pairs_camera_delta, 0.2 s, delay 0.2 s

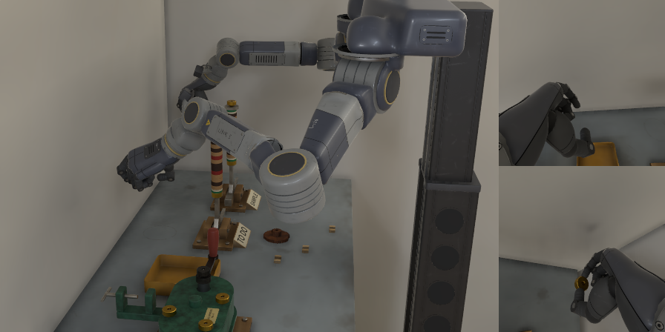R -166 -142 2038, -1 94 34, -84 -19 51, 11, tips 18 28 106, 18 64 108, 6 44 65, -10 42 58, -22 42 52. L -216 34 1448, -8 64 76, 99 -4 15, 24, tips 16 -19 106, 17 -74 108, 7 -43 74, -10 -40 66, -21 -39 59. Base. Camera 782, 1 -94 -34

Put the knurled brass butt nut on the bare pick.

R: position x=+4 y=+1 z=-96 rotation rx=+0.2 ry=-10.9 rz=-3.9 grip=-11 thumb thumb_x=+0 thumb_y=+1 thumb_z=-1 index index_x=+1 index_y=-5 index_z=-2 middle middle_x=+0 middle_y=+0 middle_z=+0 ring ring_x=+0 ring_y=+0 ring_z=+0 little little_x=+0 little_y=+0 little_z=+0 | L: position x=+1 y=+0 z=+0 grip=+1 thumb thumb_x=+0 thumb_y=+0 thumb_z=+0 index index_x=+0 index_y=-1 index_z=+0 middle middle_x=+0 middle_y=+0 middle_z=+0 ring ring_x=+0 ring_y=-1 ring_z=-1 little little_x=+0 little_y=+0 little_z=+0 | base forward=+0 left=+0 turn_left=+0.0
